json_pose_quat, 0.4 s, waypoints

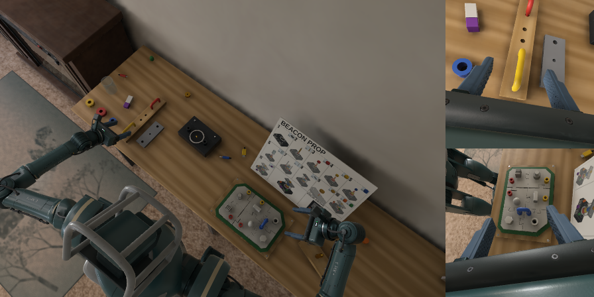R 360 -369 234, -5 70 -71, 100 8 1, 76. L 436 440 78, 75 -16 -64, -20 -98 1, 76. Base. Camera 87 -254 1324, 34 19 -92, 46 -89 -1
{"right": {"position": [0.360, -0.369, 0.234], "rotation": [0.278, -0.625, -0.681, -0.261], "gripper": 0.076}, "left": {"position": [0.436, 0.440, 0.078], "rotation": [0.047, 0.902, -0.087, 0.421], "gripper": 0.076}, "base": [0.000, 0.000, 0.000]}

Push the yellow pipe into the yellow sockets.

{"right": {"position": [0.360, -0.369, 0.235], "rotation": [0.279, -0.625, -0.681, -0.261]}, "left": {"position": [0.444, 0.437, 0.074], "rotation": [0.047, 0.902, -0.091, 0.419], "gripper": 0.036}}
